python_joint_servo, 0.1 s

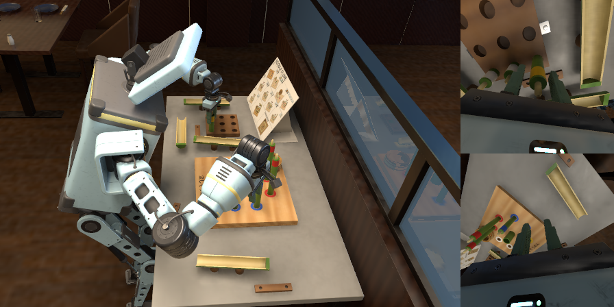R joints 112 75 -63 111 -80 105 -98, 431 -396 320, 14 11 -98, -68 -71 -18, 26. L joints 101 69 -89 115 82 -82 9, 427 351 98, 0 -1 -100, -60 -80 0, 45. Torso joints 441. Base. Camera 134 -1195 1193, 19 74 -64, 98 -21 5
right.servo_j([1.957, 1.304, -1.091, 1.933, -1.398, 1.830, -1.704])
right.gripper.move(0.026)
left.servo_j([1.771, 1.209, -1.562, 2.013, 1.437, -1.438, 0.164])
left.gripper.move(0.045)
torso.move(0.441)
base.move(0.000, 0.000, 0.000)

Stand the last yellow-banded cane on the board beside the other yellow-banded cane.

left.gripper.move(0.005)
